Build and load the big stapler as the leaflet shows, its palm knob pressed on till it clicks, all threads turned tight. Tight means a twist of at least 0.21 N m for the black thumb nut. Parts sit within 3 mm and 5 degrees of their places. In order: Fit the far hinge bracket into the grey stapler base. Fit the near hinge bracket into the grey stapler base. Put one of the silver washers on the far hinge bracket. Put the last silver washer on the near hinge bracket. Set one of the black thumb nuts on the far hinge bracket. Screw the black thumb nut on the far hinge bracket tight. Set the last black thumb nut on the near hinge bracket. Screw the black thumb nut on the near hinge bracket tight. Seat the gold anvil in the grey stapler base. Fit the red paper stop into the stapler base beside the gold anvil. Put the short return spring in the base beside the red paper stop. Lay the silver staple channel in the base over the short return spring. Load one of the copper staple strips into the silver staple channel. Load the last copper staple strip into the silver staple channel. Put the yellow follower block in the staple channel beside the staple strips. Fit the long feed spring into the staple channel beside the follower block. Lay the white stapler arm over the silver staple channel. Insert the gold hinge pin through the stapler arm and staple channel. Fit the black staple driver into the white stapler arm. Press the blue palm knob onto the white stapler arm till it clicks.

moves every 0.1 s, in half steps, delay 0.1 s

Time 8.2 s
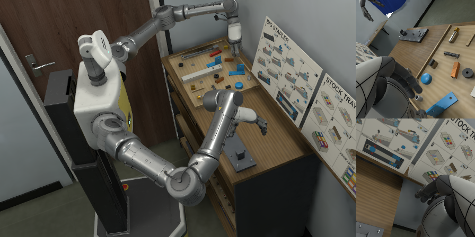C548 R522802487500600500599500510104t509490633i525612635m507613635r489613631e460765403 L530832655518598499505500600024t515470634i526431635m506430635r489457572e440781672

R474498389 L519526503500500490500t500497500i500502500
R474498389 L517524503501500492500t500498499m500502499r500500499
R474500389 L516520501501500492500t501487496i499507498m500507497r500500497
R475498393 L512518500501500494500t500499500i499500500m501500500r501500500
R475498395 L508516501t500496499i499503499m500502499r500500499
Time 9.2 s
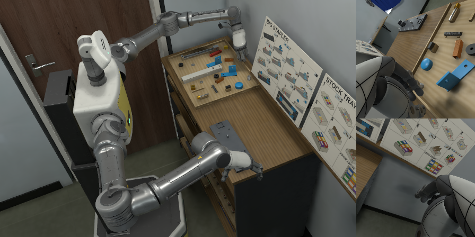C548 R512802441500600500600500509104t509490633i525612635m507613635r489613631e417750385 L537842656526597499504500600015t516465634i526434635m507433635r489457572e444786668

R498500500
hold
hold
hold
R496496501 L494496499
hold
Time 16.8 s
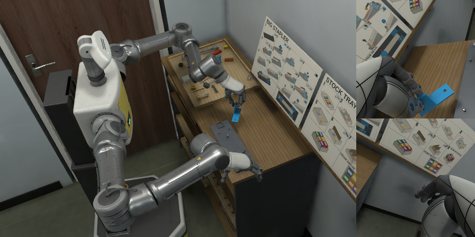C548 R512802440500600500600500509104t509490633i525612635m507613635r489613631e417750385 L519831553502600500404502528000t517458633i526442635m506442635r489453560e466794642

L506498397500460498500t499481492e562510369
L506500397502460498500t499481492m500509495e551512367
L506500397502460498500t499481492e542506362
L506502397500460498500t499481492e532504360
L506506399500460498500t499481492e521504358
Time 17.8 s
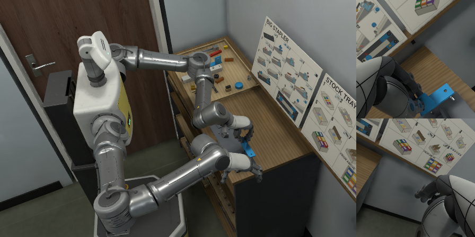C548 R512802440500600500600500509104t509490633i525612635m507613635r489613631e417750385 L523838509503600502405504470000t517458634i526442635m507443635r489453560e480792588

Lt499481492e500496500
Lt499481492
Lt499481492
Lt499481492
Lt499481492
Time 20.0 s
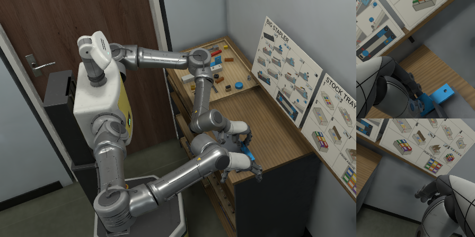C548 R512802440500600500600500509104t509490633i525612635m507613635r489613631e417750385 L522843510509600503405509470000t517458633i526442635m507443635r489453560e481789589

L498504500t498481492
L498506500t498481492
L498508500t498481492
L496508501t498481492
L496510503t498482493
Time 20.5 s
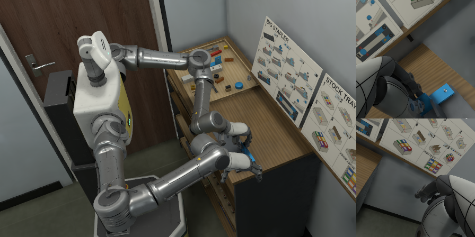C548 R512802440500600500600500509104t509490633i525612635m507613635r489613631e417750385 L522846509508600503405509470000t517458633i526442635m507443635r489453560e481790589

L498510502t498482493
L498508502t498481492
L498506500t498481492
L496506501t498481492
Lt498482493
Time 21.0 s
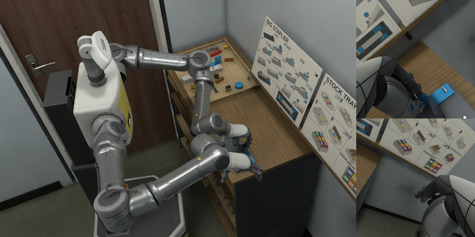C548 R512802440500600500600500509104t509490633i525612635m507613635r489613631e417750385 L522848509509600503405509470000t517458633i526442635m507443635r489453560e480792589

Lt498482493
Lt498482493
L498500502t498482493
Lt498487495i498507497m499506497
Lt499496499i500502499m500502499
Lt500501500i500499500m500499500
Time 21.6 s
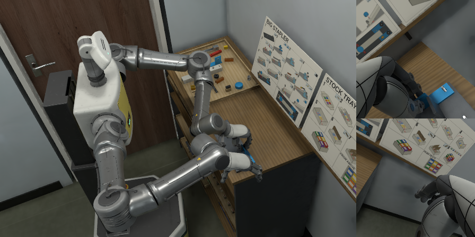C548 R512802440500600500600500509104t509490633i525612635m507613635r489613631e417750385 L522848509509600503405509470002t517460634i526441635m507441635r489453560e480792589

hold
Lt500501500i500499500m500499500
Li500499500m500499500
Lt500503500i500497500m500497500
Lt499506500i500495500m500493500r500502504
Lt499505500i500495500r500501505
Lt500502500r500501506
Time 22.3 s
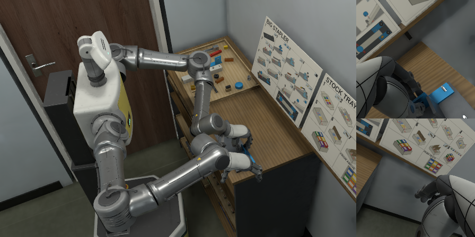C548 R512802440500600500600500509104t509490633i525612635m507613635r489613631e417750385 L522849509509600503405509470014t516465634i526435635m507435635r489454563e480792589

Lm499499500r500501506
hold
L498490502t500500501r500502504
L497468505
L495450517500496498500
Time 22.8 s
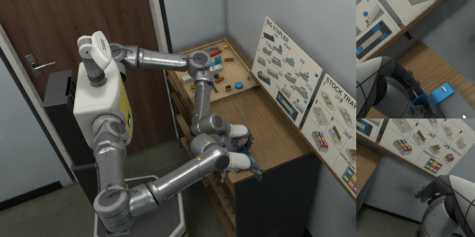C548 R512802440500600500600500509104t509490633i525612635m507613635r489613631e417750385 L522848509509600503405509470015t516465634i526434635m507434635r489456570e481791589

L491450554498486500500e505476538
L488464592498474502500e505464560
L488480612500468502500e504438568
L487490618500464502500e501420565
L485494619500464502500e498414565
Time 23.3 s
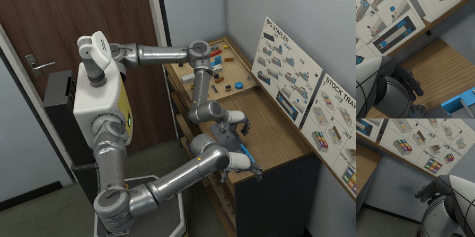C548 R512802440500600500600500509104t509490633i525612635m507613635r489613631e417750385 L520839527508600503412509453015t516465635i526434635m506434635r489457571e481779604

L485498621501464504500e491410561
L485498621501462504500e485432566
L485496621498462502500e480464571
L483502621499464504500e475490578
R498496502 L485498623501464504500e473494576
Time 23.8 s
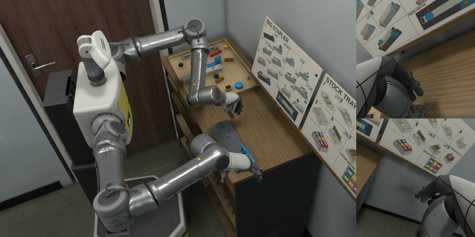C548 R512802440500600500600500509104t509490633i525612635m507613635r489613631e417750385 L516838557506600503431506428015t516465635i526434635m506434635r489457571e477765623

L483500623500464502500e470476568
L485498621500462502500e467464565
L483500619500462502500e465474563
L485498619498464502500e459488568
L485500621498464502500e455494569
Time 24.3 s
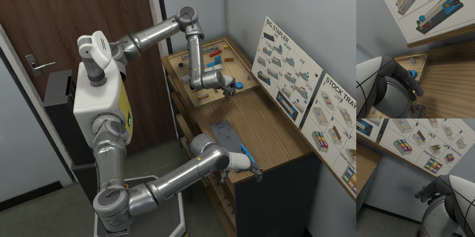C548 R512802440500600500600500509104t509490633i525612635m507613635r489613631e417749385 L513838587503600504457505410015t516465635i526434635m506434635r489457571e468760642

L485500621498464502500
L483500619500464502500
L485498619500464500500
L485498619500464500500e451494554
L485498619498464500500e450494550
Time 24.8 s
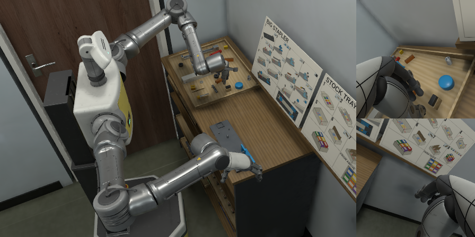C548 R512802440500600500600500509104t509490633i525612635m507613635r489613631e417750385 L510839618501600502488502401015t516465635i526434635m506434635r489457571e454759659

L485498619498464500500e449492546
L485500619500466500500
L484500617500466500500
L484500617500464500500
L484502613500466500500
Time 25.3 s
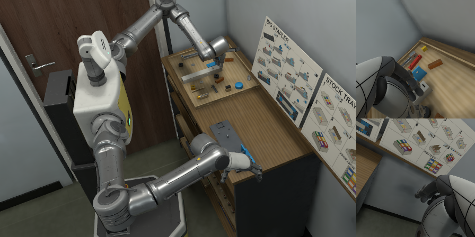C548 R512802440500600500600500509104t509490633i525612635m507613635r489613631e417750385 L506839648500600501519501402015t516465635i526434635m506434635r489457571e441758670

L484506604500470498500e471500519
L488512579500478498500
L491516552500486500500
L496512525
hold
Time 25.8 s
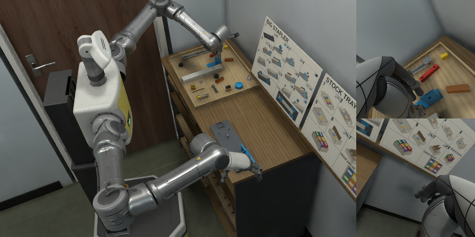C548 R512802440500600500600500509104t509490633i525612635m507613635r489613631e417750385 L504842668500600500539500408015t516465635i526434635m506434635r489457571e436759673

L498498500
hold
hold
hold
L500500498
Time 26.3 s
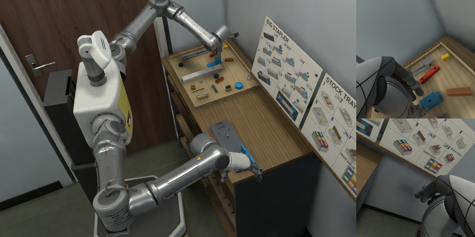C548 R512802440500600500600500509104t509490633i525612635m507613635r489613631e417750385 L504842669500600500539500408015t516465635i526434635m506434635r489457571e436759673

hold
hold
L498498498
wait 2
L499502508
L504508520
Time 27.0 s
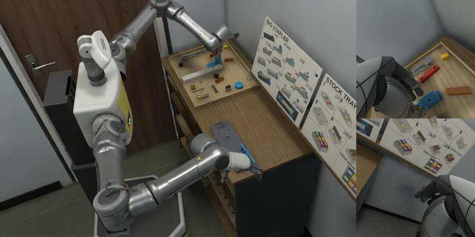C548 R512802440500600500600500509104t509490633i525612635m507613635r489613631e417750385 L504842668500600500539500408015t516465635i526434635m506434635r489457571e436759673

L507520525
L506532521
L502536514
L499530506500500498500
L496518503
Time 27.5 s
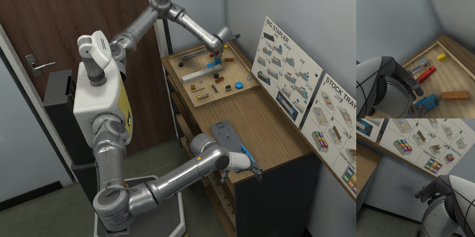C548 R512802440500600500600500509104t509490633i525612635m507613635r489613631e417750385 L506849673500600500539500408015t516465635i526434635m506434635r489457571e437763673

hold
hold
hold
Lt501497500i500501500m500502500
Lt501494500i500504500m500505500
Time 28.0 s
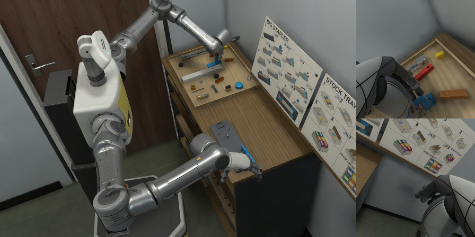C548 R512802440500600500600500509104t509490633i525612635m507613635r489613631e417750385 L505851673500600500539500408014t516465635i526434635m506434635r489457571e437764673

Li500504500
Lt501495500i500505500m500505500
Lt501495500i500505500m500505500
Lt501495500i500505500m500505500
Lt500498499i500501499m500501499
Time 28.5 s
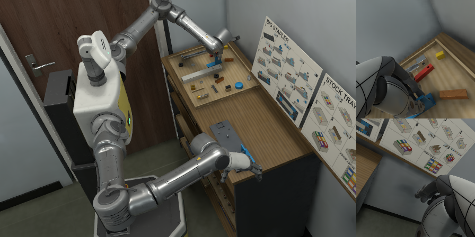C548 R512802440500600500600500509104t509490633i525612635m507613635r489613631e417750385 L505850673500600500539500408002t517459635i526441636m507441636r489457571e437764673

Lt501489496i499504498m500504497r500499499
Lt502480492i498507497m500508495r500500497
Lt503476490i497511496m499511495r500500497
Lt502478491r500500497
Lt502478491m499511495r500500497
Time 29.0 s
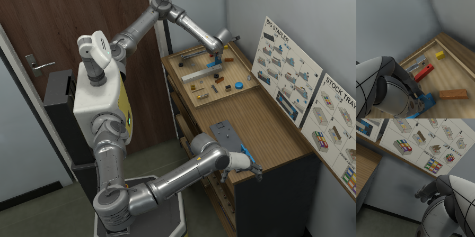C548 R512802440500600500600500509104t509490633i525612635m507613635r489613631e417750385 L505850673500600500539500408000t517457634i526441635m506441635r489457568e437764673

Lt502478491r500500497
Lt502478491r500500497
Lt502478491m499510495r500499497
L498494500t502478491r500499497
L498474500t502478491
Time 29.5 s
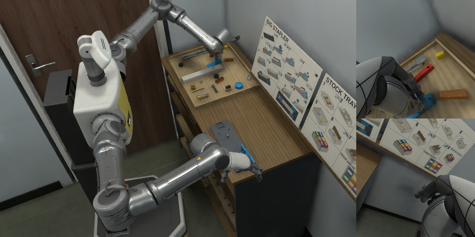C548 R512802440500600500600500509104t509490633i525612635m507613635r489613631e417750385 L505850673500600500539500408000t517457634i526441635m507442635r489456563e437763673

L498452498500502500500t502478491r500499498
L499440494500514500500t502478491
L498442488500528500500t502478491r500499499
L498448480500536500500t502478491r500498499e479466506
L499456472500540500500t502478491e481472506
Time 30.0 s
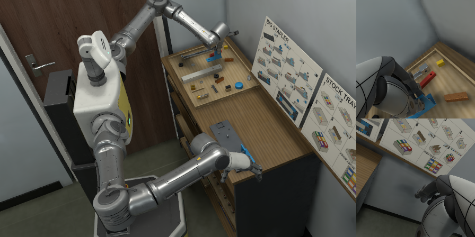C548 R512802440500600500600500509104t509490633i525612635m507613635r489613631e417750385 L505838671500600500523500403000t517457634i526441635m507442635r489454560e432757675

L500462465500542500500t502478491
L499470460500542500500t502478491
L500476455500540500500t502478491
L499482451500540500500t502478491
L499488451500540500500t502478491
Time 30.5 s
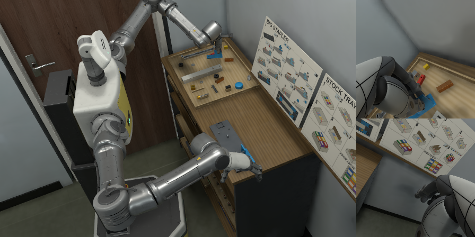C548 R512802440500600500600500509104t509490633i525612635m507613635r489613631e417750385 L506830660500600501487501401000t517457634i526441635m507442635r489453560e428753677

L499492449498540500500t502478491
L501494449498540500500t502478491
L501496449500540500500t502478491
L499498449500540498500t502478491e496494501
L499500449498542498500t502478491
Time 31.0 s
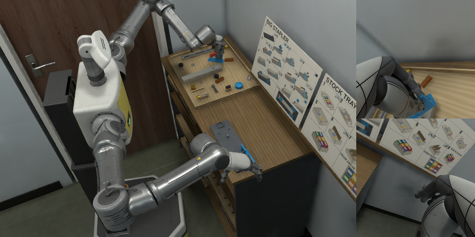C548 R512802440500600500600500509104t509490633i525612635m507613635r489613631e417750385 L506829646501600501449501414000t517457634i526441635m507442635r489453560e426753677

L499498449498542500500t502478491
L499498451500540500500t502478491
L499498451500540500500t502478491
L499498449498540500500t502478491
L501498449498540498500t502478491
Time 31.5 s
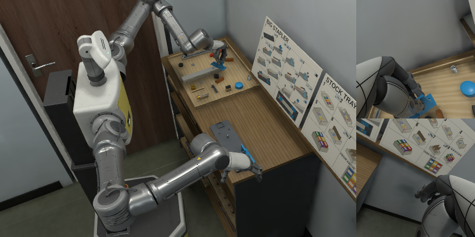C548 R512802440500600500600500509104t509490633i525612635m507613635r489613631e417750385 L507829634500600501424500435000t517457634i526441635m507442635r489453560e426753677

L501498449498540498500t502478491
L499500449500540500500t502478491
L499500449500542500500t502478491e504498499
L499498449498542498500t502478491e504496497
L499498449498540498500t502478491
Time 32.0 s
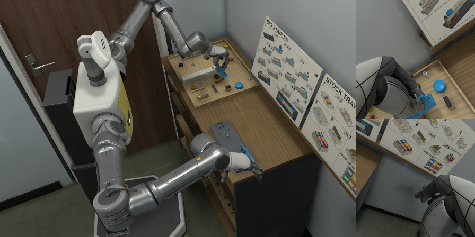C548 R512802440500600500600500509104t509490633i525612635m507613635r489613631e417750385 L507830621500600500406501466000t517457634i526441635m507442635r489453560e426753677

L499498449500540500500t501478491
L501498451500540500500t501478491
L501496451498542500500t501478491
L501498449498540500500t501478491
L499498449498540498500t501478491
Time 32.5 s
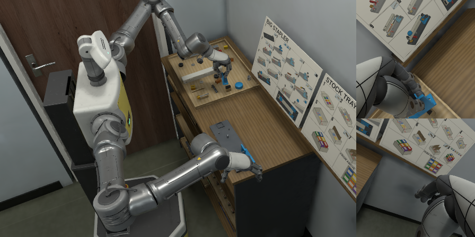C548 R512802440500600500600500509104t509490633i525612635m507613635r489613631e417750385 L508829607500600500400500502000t517457634i526441635m507442635r489453560e429753676

L499498449498540498500t501478491
L499498451498542500500t501478491e520492486
L499498451500540500500t501478491e525490483
L499498451500540500500t501478491e525492483
L499498449500540500500t501478491e529492481
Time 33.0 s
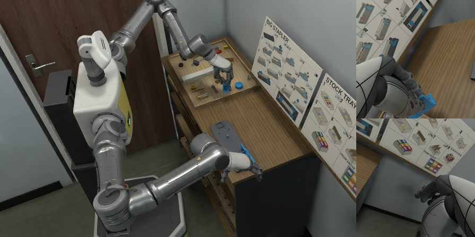C548 R512802440500600500600500509104t509490633i525612635m507613635r489613631e417750385 L508829594501600500407500537000t517457634i526441635m507442635r489453560e434752673

L501498451498540500500t501478491i498510496e531492478
L501496449498540498500t501478491e532488476
L499498449498540498500t501478491
L499498449500542500500t501478491
L499498451500542500500t501478491
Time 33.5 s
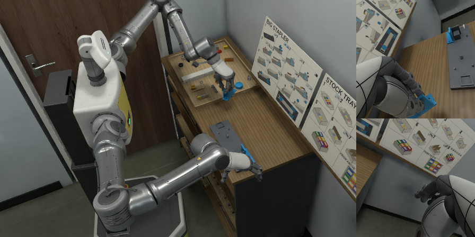C548 R512802440500600500600500509104t509490633i525612635m507613635r489613631e417750385 L509830581500600500427501568000t517457634i526441635m507441635r489453560e442748667

L501496451500540500500t501478491
L499498449500540500500t501478491
L499498449500540500500t501478491
L499498449500540500500t501478491
L501498451500540500500t501478491
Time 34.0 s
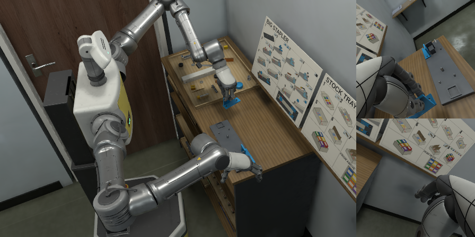C548 R512802440500600500600500509104t509490633i525612635m507613635r489613631e417750385 L509829568500600500456500590000t517457634i526441635m507441635r489453560e452741655

L499498451500542500500t501478491
L499498449500542500500t501478491
L497498450498542500500t501478491
L497498450498540500500t501479491
L499498451500540500500t501479491e540544462
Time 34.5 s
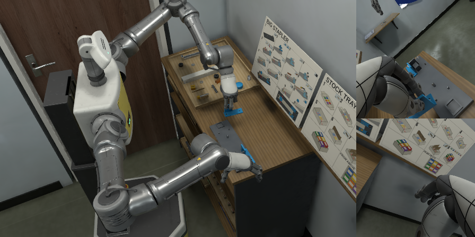C548 R512802440500600500600500509104t509490633i525612635m507613635r489613631e417750385 L510829555500600499491501600000t517457634i526441635m507441635r489453560e462748647

L499498451500540500500t501479491e541538454
L499498449500542500500t501479491e540538450
L499498449500542500500t501479491e539538446
L501498451500540500500t501479492e536534443
L501498451500540500500t501479492
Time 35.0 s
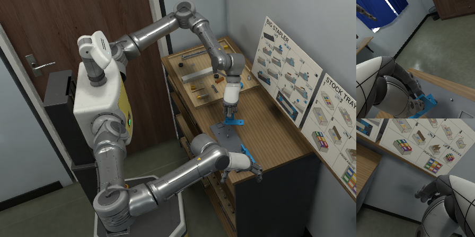C548 R512802440500600500600500509104t509490633i525612635m507613635r489613631e417750385 L510829541499600500527501596000t517457634i526441635m507441635r489453560e471757634

L499498451500540500500t501479492
L499498449500540500500t501479491
L499498451500540498500t501479491
L499498449500540498500t501479491e526524420
L499500451500540500500t501479491e523516413
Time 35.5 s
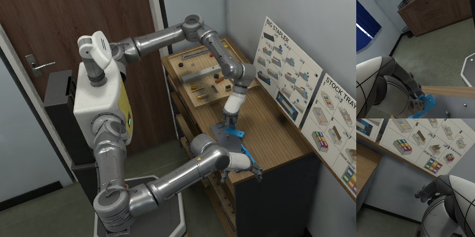C548 R512802440500600500600500509104t509490633i525612635m507613635r489613631e417750385 L511829528499600500559501581000t517457634i526441635m507441635r489453560e479764616

L499500451500540500500t501479491
L499500451500540500500t501479491
L499502451500540500500t501479491
L499504451500540500500t501479492
L499510451500540498500t501479492
